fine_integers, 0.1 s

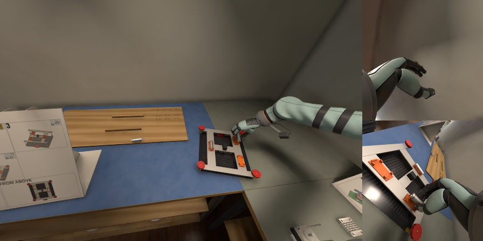R 494 -374 71, 14 -6 -99, 34 94 0, 10, tips 12 28 104, 20 51 105, 5 50 105. L 566 388 452, 79 22 -57, -55 -16 -82, 43, tips 13 -11 104, 20 -67 106, 5 -67 105. Base. Head -12 30. Camera 190 -19 483, 73 -18 -66, -20 -98 4
49362,-37412,7109,5136,29435,-474,1029,1248,2763,10382,1980,5077,10481,512,5026,10521,56598,38848,45200,-18155,13748,-7168,4299,1315,-1150,10446,1971,-6683,10570,510,-6735,10493,0,0,0,-2110,5231

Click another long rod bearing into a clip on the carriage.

49480,-37334,6754,5008,29466,-464,0,1388,3921,10017,1890,4510,10303,481,4424,10274,56585,38861,45203,-18165,13746,-7178,4292,1319,-1157,10447,1970,-6683,10572,509,-6733,10490,2,-1,5,-2114,5229
